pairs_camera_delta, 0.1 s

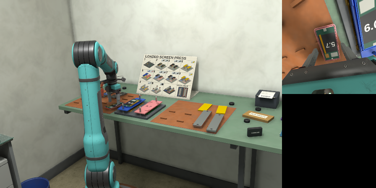R -176 48 1920, 7 95 32, 71 17 -68, 75. Base. Camera 683, -7 -95 -32

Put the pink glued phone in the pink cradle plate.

position x=+1 y=+14 z=+4 rotation rx=+0.1 ry=+0.1 rz=+0.1 | base forward=+0 left=+0 turn_left=+0.0
